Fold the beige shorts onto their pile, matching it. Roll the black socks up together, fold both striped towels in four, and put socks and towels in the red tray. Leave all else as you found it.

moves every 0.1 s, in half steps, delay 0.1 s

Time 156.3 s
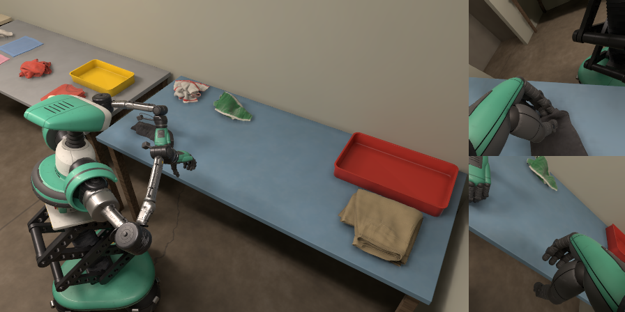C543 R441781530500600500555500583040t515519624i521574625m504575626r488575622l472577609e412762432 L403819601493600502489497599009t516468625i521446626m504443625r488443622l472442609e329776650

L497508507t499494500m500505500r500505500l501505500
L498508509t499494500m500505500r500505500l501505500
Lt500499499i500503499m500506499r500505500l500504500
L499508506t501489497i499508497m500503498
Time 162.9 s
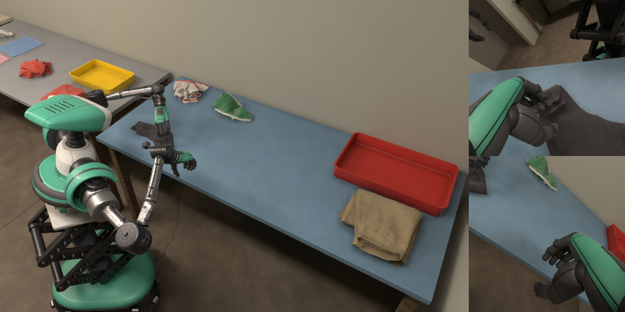C543 R441782530500600500555500583040t515519624i521574625m504575626r488575622l472577609e412762432 L402805628500600499489501599030t515476624i521431625m504431625r487430622l472428609e321772653

L500494500
hold
hold
L506500477506500501500t500503500i500497500m500496500r500497500l500497500
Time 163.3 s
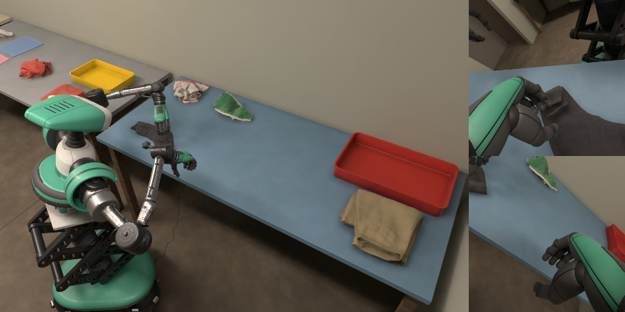C543 R441782530500600500555500583040t515519624i521574625m504575626r488575622l472577609e412762432 L402803628499600500489500599030t515476624i521431625m504431625r487430622l472428609e322771653

L511500453513500504500t500506500i500494500m500493500r500493500l500494500e520490496
L513498441515502505500t500506500i500494500e529488494
L512498445515500505500e531490494
L509500453513500506500e531494492
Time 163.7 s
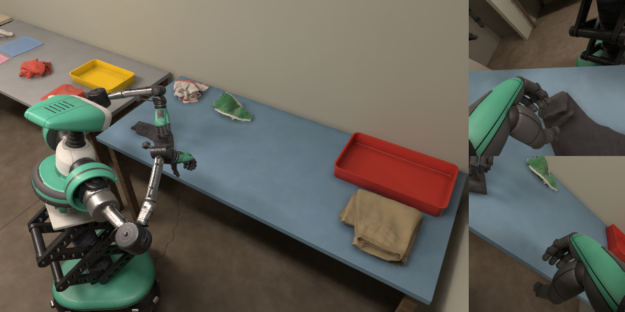C543 R441782530500600500555500583040t515519624i521574625m504575626r488575622l472577609e412762432 L404803620497600508490492599042t515481624i521425625m504424625r487424622l472422609e326770652

L509500460513500506500e529492492
L504504467513500506500
L503514471513500506500
L502522477511500504500
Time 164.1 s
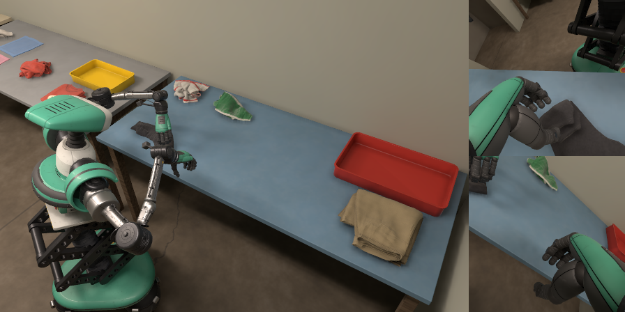C543 R441782530500600500555500583040t515519624i521574625m504575626r488575622l472577609e412762432 L405804612493598518490482598043t515482624i521424625m504424625r487423622l472422609e331769651

L503532481511500502500
L500536488509500502500
L501534494506500501500
L500530498
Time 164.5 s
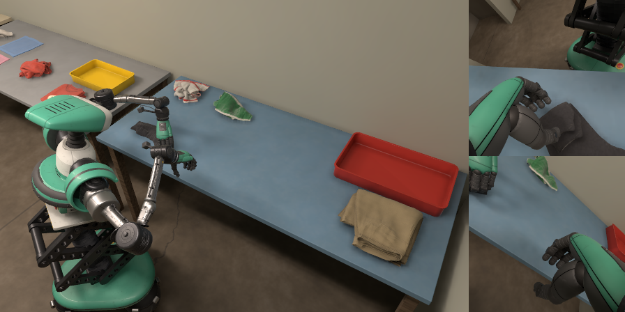C543 R441782530500600500555500583040t515519624i521574625m504575626r488575622l472577609e412762432 L405810609490596525490475596043t515482624i521424625m504424625r487423622l472422609e334770650

L500528500
L498524500
L498520500
L500514500
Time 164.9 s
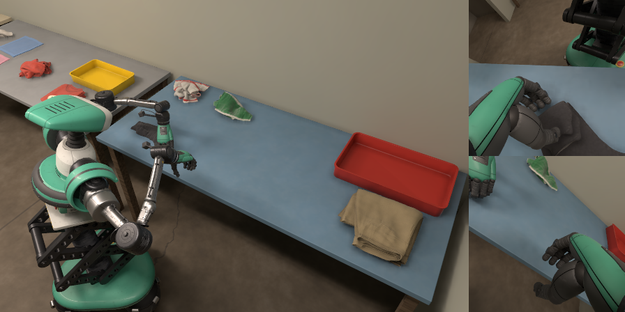C543 R441782530500600500555500583040t515519624i521574625m504575626r488575622l472577609e412762432 L405816609490596525490474596043t515482624i521424625m504424625r487423622l472422609e334772649

L500512498
hold
L498504500
hold
hold
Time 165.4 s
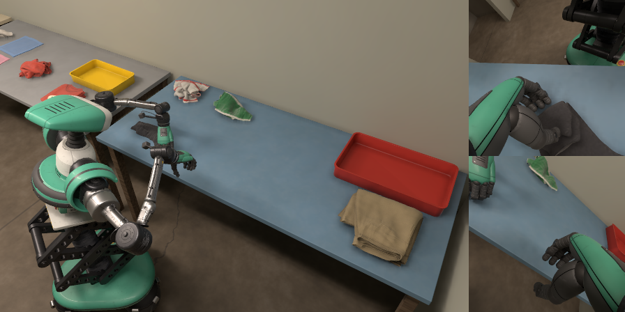C543 R441781530500600500555500583040t515519624i521574625m504575626r488575622l472577609e412762432 L406818609491596525490474596042t515482624i521425625m504425625r487423622l472422609e334773649

L499504504t500494500i500504500m500504501r500505500l500505500
L499504506
L498504509t500495500i500504500m500504500r500505500l500505500
L498504509t500496500i500504500m500504500r500506500l500505500
L498504509t500496500m500504500r500506500l500505500
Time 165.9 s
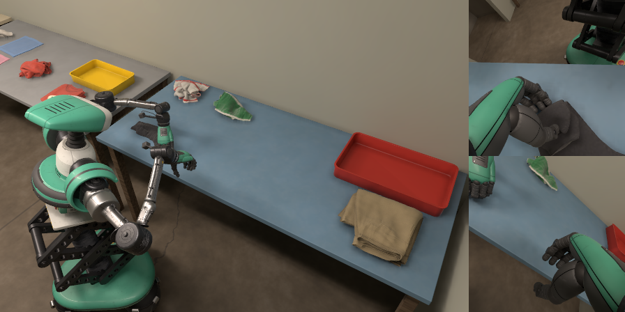C543 R441782530500600500555500583040t515519624i521574625m504575626r488575622l472577609e412762432 L405818610491596525490474596033t515477624i521429625m504430625r487428622l472427609e334773649

L500504508t500496500i500503500r500506500l500505500
L500504508t500496500i500503501m500504501r500506500l500505500
L498504509t500496500i500503501m500504501r500506500l500505500
L498504509t500496500i500504500m500504500r500506500l500506500
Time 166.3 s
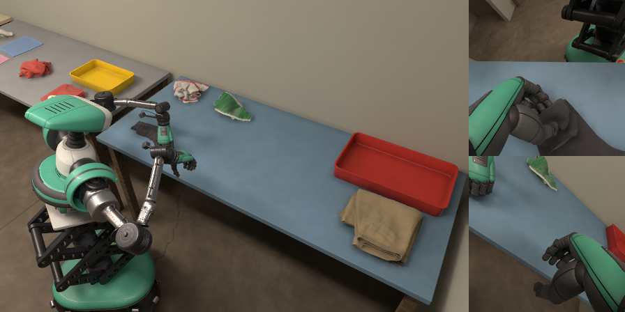C543 R441781530500600500555500583040t515519624i521574625m504575626r488575622l472577609e412762432 L405818611491596525490474596024t515473624i521433625m504434625r487436622l472434609e333773650

L498504509t500496500i500505500m500505500r500506500l500506500
L500504508t500496500i500505500m500505500r500506500l500506500
L500504508t500495500i500505500m500505500r500506500l500506500
L498504509t500495500i500505500m500505500r500506500l500506500
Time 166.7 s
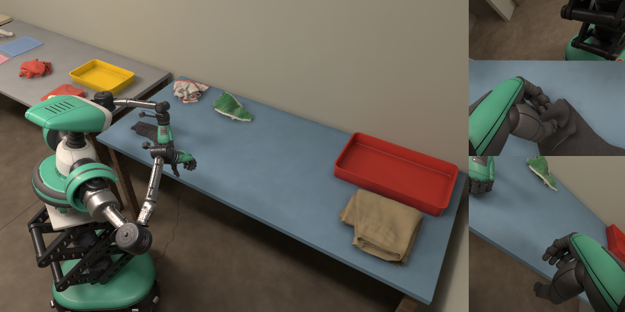C543 R441782530500600500555500583040t515519624i521574625m504575626r488575622l472577609e412762432 L405818612491596525490474596014t515468625i521439625m504440625r487443622l472441609e333773650

L498504509t500495500i500505500m500505500r501506499l501506500
L498504509t500494500i500506500m500505500r501506499l501506500
L500504510t500493499i500507499m500506499
L500506508t500497499i500508499m500507499r500503500
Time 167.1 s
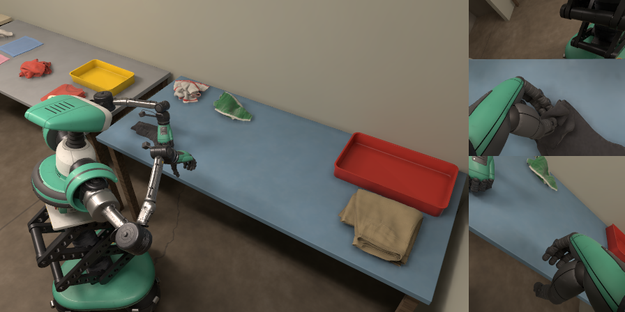C543 R441781530500600500555500583040t515519624i521574625m504575626r488575622l472577609e412762432 L405818613491596525490474596007t515465625i521443626m504445626r488450622l472449610e332773650

Lm500507499
Lt500493499i500504499m500502499
Lt500486497i500505498m500503498
Lt501480494i499508497m500504497
Lt501478493i499511496m500506497
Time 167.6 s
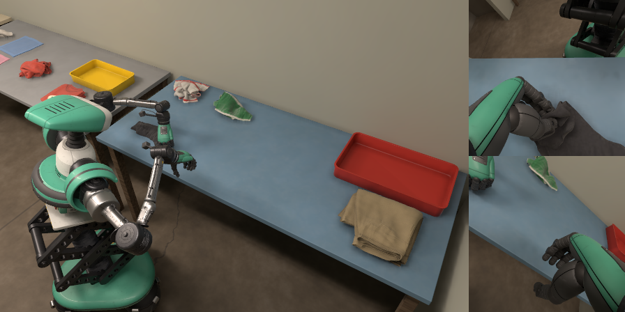C543 R441781530500600500555500583040t515519624i521574625m504575626r488575622l472577609e412762432 L405818614491596525490474596004t515466626i521446626m504447627r487452622l473451609e332773650

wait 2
L498494502490500500500
L499484506481500497500
L500478508477498496500e483496505
L500476508477498496500
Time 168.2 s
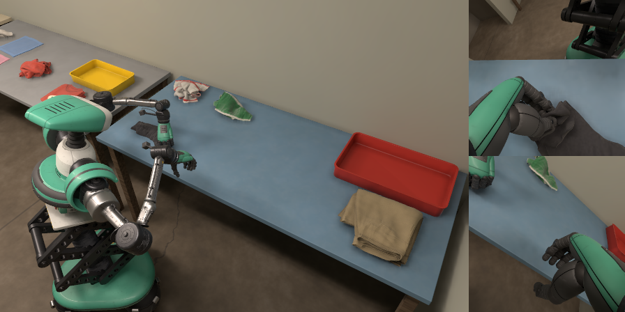C543 R441782530500600500555500583040t515519624i521574625m504575626r488575622l472577609e412762432 L405817614491598520490479597003t515464626i522446627m503447627r487452622l473451609e331774650

L500476508477500496500
L498480509477500496500
L500482508477500496500
L498484509477500496500
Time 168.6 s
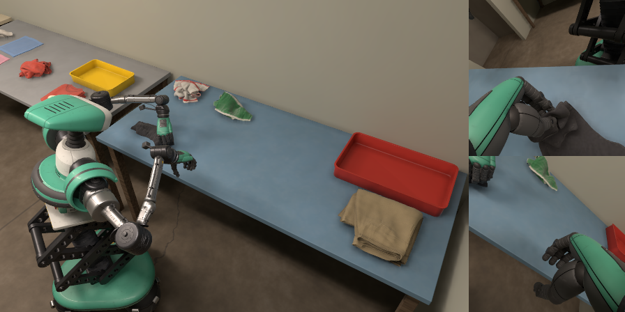C543 R441781530500600500555500583040t515519624i521574625m504575626r488575622l472577609e412762432 L405813615494600504489495599003t515464626i522446627m503447627r487452622l473451609e328774651

L498488511477498498500
L498490513477498496500
L499490514477498496500
L497492517477498496500
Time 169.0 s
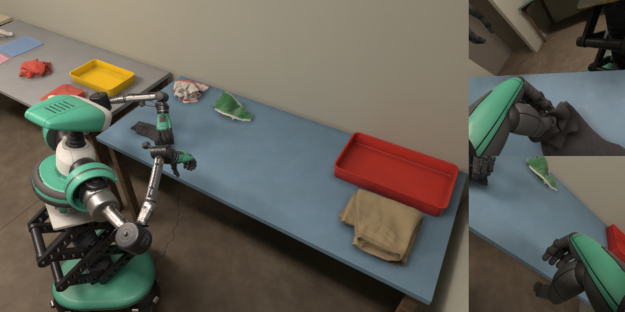C543 R441781530500600500555500583040t515519624i521574625m504575626r488575622l472577609e412762432 L405810617497599488489512599003t515464626i522446627m503447627r487452622l473451609e326775651

L497492519477496496500t501480493
L496496521477496496500
L496496521477496496500
L496498521477498498500
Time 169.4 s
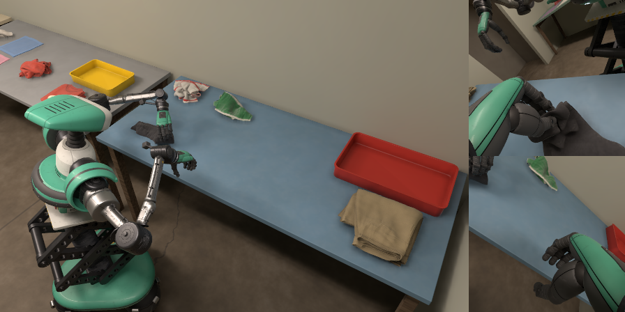C543 R441781530500600500555500583040t515519624i521574625m504575626r488575622l472577609e412762432 L404808620500596472488528595003t515464625i522446627m503447627r487452622l473451609e323778652

L496500521479496496500
L496504521481494495500
L494506522481494495500
L494508522481494495500
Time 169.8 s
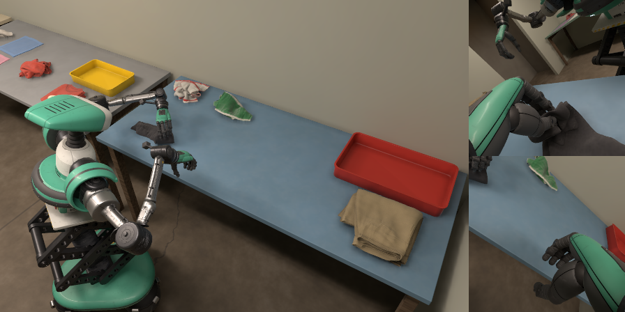C543 R441782530500600500555500583040t515519624i521574625m504575626r488575622l472577609e412762432 L404808624504591458486542590002t515464625i522446627m503447627r487452622l473451609e321781651

L493510526480494494500e488508500
L493512528482494493500
L493516528483494495500
L493516526483494495500
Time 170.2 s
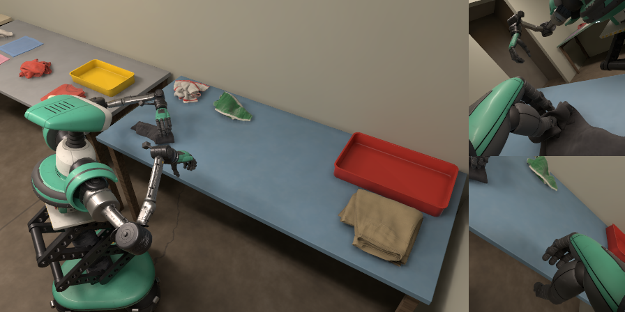C543 R441782530500600500555500583040t515519624i521574625m504575626r488575622l472577609e412762432 L403810628509584447485554583002t515463625i522446627m503447627r487452622l473451609e319783651

L495510517487496496500
L497504507
hold
hold
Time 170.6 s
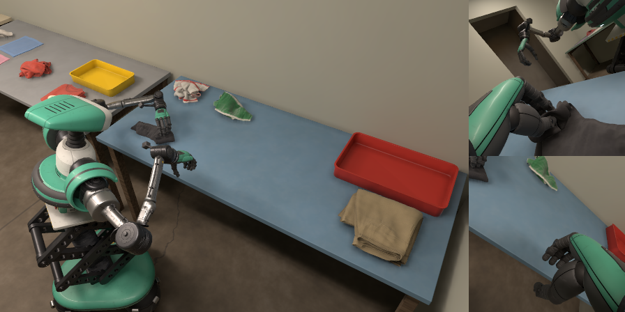C543 R441781530500600500555500583040t515519624i521574625m504575626r488575622l472577609e412762432 L402812632513579440484562577002t515463625i522446627m503447627r487452622l473451609e319785651

hold
L500500500504500501500t501483494i499509496m501505496r500499500l499498500
L500498500507500503500t501495497i499500498m501497498r500492500l498492501
L500498502509500502500t500508499i499489499m501487499r499482500l497482501
L498498502508500500500t500513500i499487499m501487499r500481500l500484500
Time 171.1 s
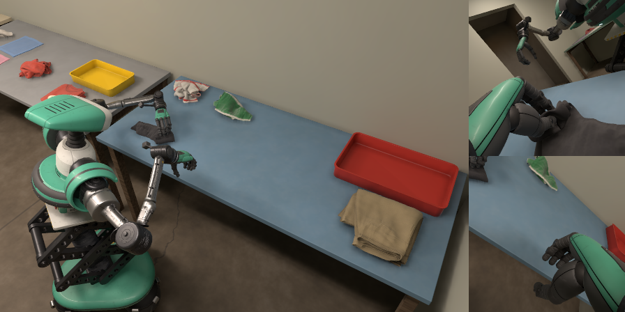C543 R441782530500600500555500583040t515519624i521574625m504575626r488575622l472577609e412762432 L402812632512580441483560578003t515463625i522444626m503445626r487450622l472448610e319785651

L499498504508500500500t500514500i500487499m500488499
L499498504506500501500t500507500i500494500m500495500r501494499l501493499
L499500506507500503500l501495499
L497500507509500502500r500499500
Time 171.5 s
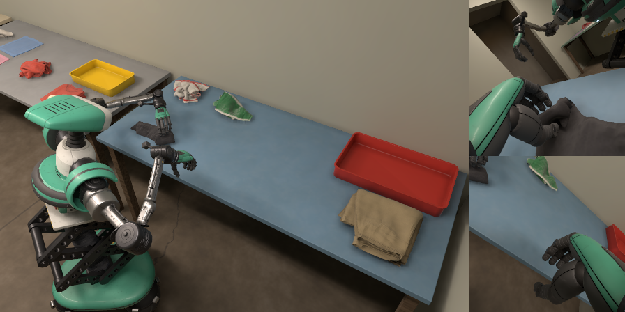C543 R441781530500600500555500583040t515519624i521574625m504575626r488575622l472577609e412762432 L402812633512583446483555582031t515476624i521430625m504430625r487431622l472431610e319783651

L498498509509500502500i500501500
L498498509508500500500t500499500
L498500509506500501500
L498500509509500502500
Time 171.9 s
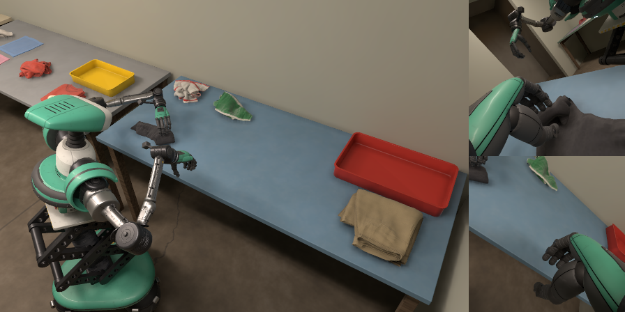C543 R441782530500600500555500583040t515519624i521574625m504575626r488575622l472577609e412762432 L401812634510586451482551584031t515476624i521431625m504430625r487430622l472428609e318782652

L498500511511500502500
L498498513515500503500
L497500515519500503500
L495498517521500504500
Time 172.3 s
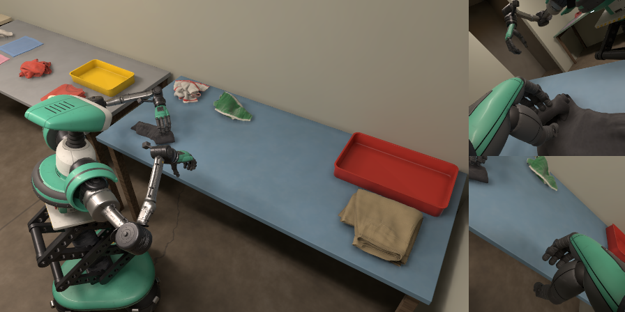C543 R441782530500600500555500583040t515519624i521574625m504575626r488575622l472577609e412762432 L401812637509590457481544588030t515475624i521431625m504430625r487430622l472428609e318781652

L494500520521500504500
L496500521521500504500
L495502519521500504500
L497500515521500504500
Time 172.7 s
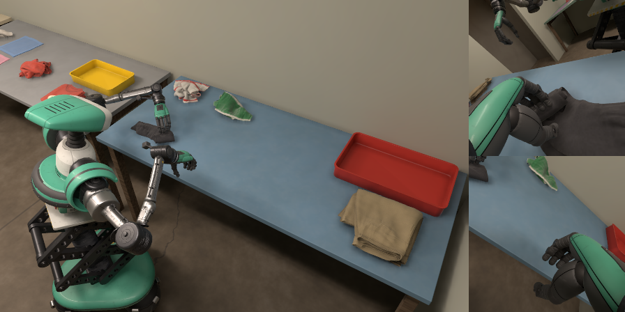C543 R441782530500600500555500583040t515519624i521574625m504575626r488575622l472577609e412762432 L400813641506595471480530593030t515475624i521431625m504430625r487430622l472428609e318778653

L498498509519498505500e495482505
L498494502517496505500
L500486498517492503500
L501476496515488503500
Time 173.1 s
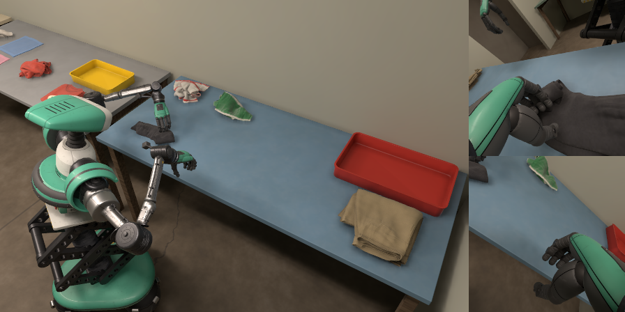C543 R441782530500600500555500583040t515519624i521574625m504575626r488575622l472577609e412762432 L399813644503599484478517596030t515475624i521431625m504430625r487430622l472428609e317775653

L502466498513486504500
L500458498513488504500
L500452498513488504500
L500454498513488504500
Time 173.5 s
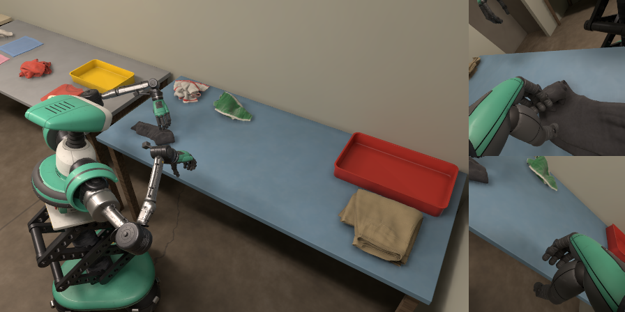C543 R441781530500600500555500583040t515519624i521574625m504575626r488575622l472577609e412762432 L399807644502600494469506595030t515475624i521431625m504430625r487430622l472428609e315772654

L500468500509492502500
L500486500
hold
hold
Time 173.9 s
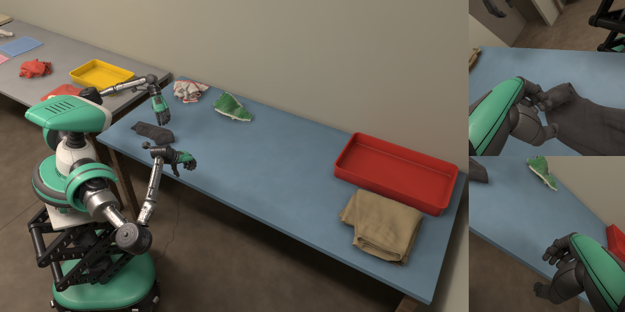C543 R441782530500600500555500583040t515519624i521574625m504575626r488575622l472577609e412762432 L399800644500600500464500593030t515475624i521431625m504430625r487430622l472428609e314770654

L507502472507504505500t500504500i500497500m500497500r500497500l500497500
L516504446512508508500t500507500i500493500m500494500r500493500l500494500
L520506431516512509500i500494500r500494500e538492495
L519508437516512509500e540490495
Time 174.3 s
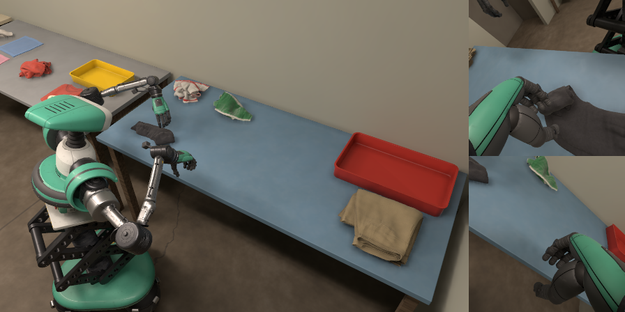C543 R441781530500600500555500583040t515519624i521574625m504575626r488575622l472577609e412762432 L401801639497600504467495594036t515479624i521428625m504427626r487427622l472425609e317770654

L514510446516512509500
L512514455516512509500
L509514464516512509500
L509516472516510509500
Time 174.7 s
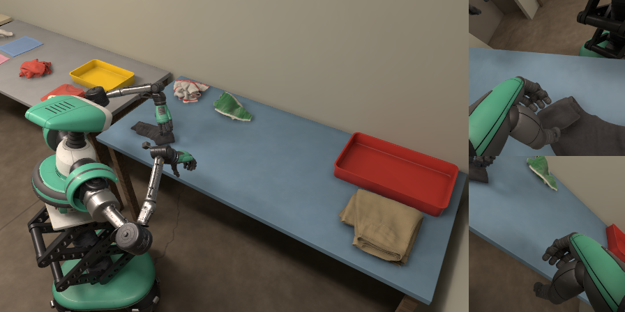C543 R441782530500600500555500583040t515519624i521574625m504575626r488575622l472577609e412762432 L403803628491598516475482595043t515482624i521424625m504424626r487424622l472422609e325768653

L505520483509508506500
L502526489505504503500
L499534494
L499536496
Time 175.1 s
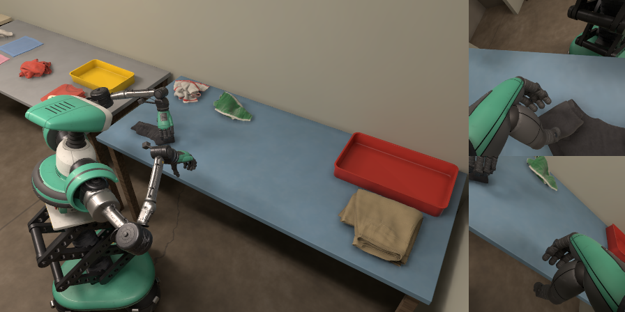C543 R441782530500600500555500583040t515519624i521574625m504575626r488575622l472577609e412762432 L405807625488596524482474595043t515482624i521424625m504424626r487424622l472422609e330769651

L500534498
L500530498
L500524498
L498520500
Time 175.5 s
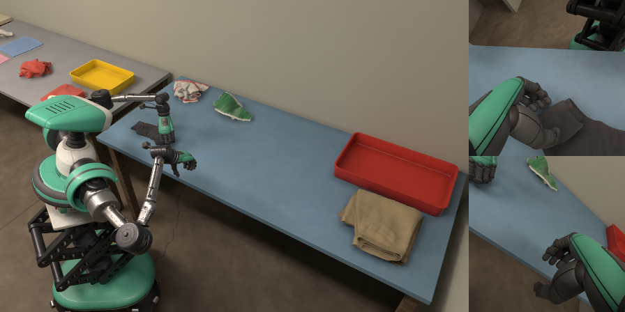C543 R441782530500600500555500583040t515519624i521574625m504575626r488575622l472577609e412762432 L405814624488596524481474595043t515482624i521424625m504424626r487424622l472422609e329772651

L500514500
L500510500
L500506498
hold
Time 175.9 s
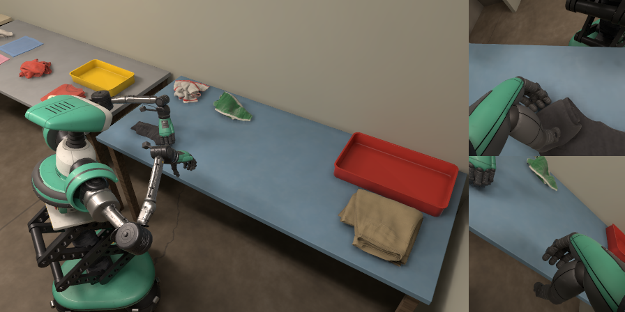C543 R441781530500600500555500583040t515519624i521574625m504575626r488575622l472577609e412762432 L405817624488596524481474595043t515482624i521424625m504425625r487424622l472422609e329773651

hold
Lm500498500
hold
L498504502t500496500i500503500m500502500r500504500l500504500
L499504504t500495500i500505500m500504501r500506500l500506500
L497504507t500495500l500506500
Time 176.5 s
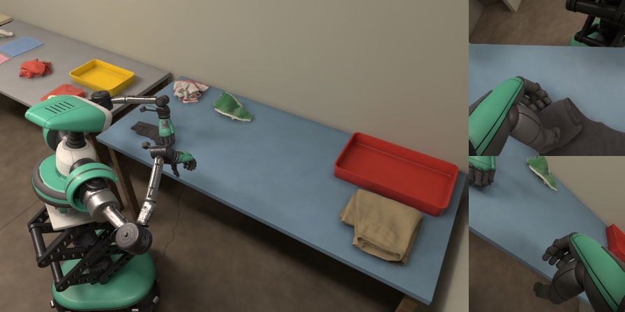C543 R441782530500600500555500583040t515519624i521574625m504575626r488575622l472577609e412762432 L405817624488596524481474595042t515482624i521425625m504425625r487425622l472423609e329773651

L497504507t500495500i500505500m500504500r500506500l500506500
L497504507t500496500i500505500m500504500r500506500l500505500
L498502509t500496500i500505500m500504500r500506500l500505500
L498502509t500495500i500505500m500504500r500506500l500505500
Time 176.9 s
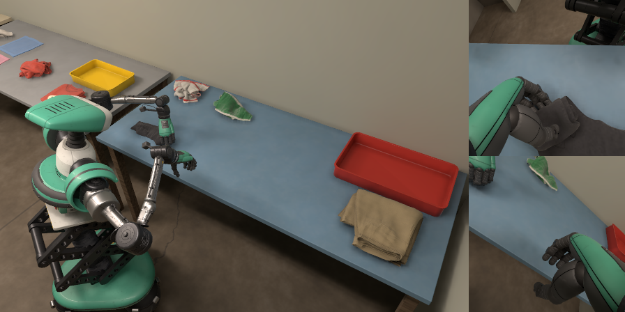C543 R441782530500600500555500583040t515519624i521574625m504575626r488575622l472577609e412762432 L405818625488596524481474595030t515477625i521432625m504432625r487433622l472431609e328773651

L497502507t500495500i500505500m500504500r500506500l500505500
L497502507t500495500i500505500m500504500r500506500l500505500
L497502507t500495500i500505500m500504500r500506500l500505500
L500504508t500494500i500506500m500504501r500506500l500505500
